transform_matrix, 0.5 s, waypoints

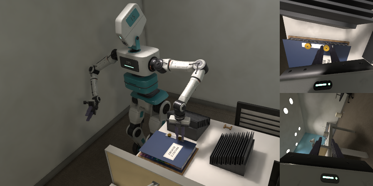R 523 -155 849, 80 60 0, 4 -5 -100, 40. L 274 551 821, 0 0 -100, -38 92 0, 24. Base. Camera 1268 1259 1891, -60 -63 -50, -68 73 -11
right matrix: 0.597 0.036 0.802 0.523 -0.800 -0.053 0.598 -0.155 0.064 -0.998 -0.003 0.849; gripper: 0.040
left matrix: -0.923 -0.384 0.003 0.274 -0.384 0.923 -0.004 0.551 -0.001 -0.005 -1.000 0.821; gripper: 0.024
base: 0.000 0.000 0.000

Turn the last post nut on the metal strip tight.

right matrix: 0.596 0.036 0.802 0.523 -0.801 -0.050 0.597 -0.155 0.062 -0.998 -0.001 0.848
left matrix: -0.494 -0.869 0.004 0.273 -0.869 0.494 -0.002 0.551 0.000 -0.004 -1.000 0.821; gripper: 0.035
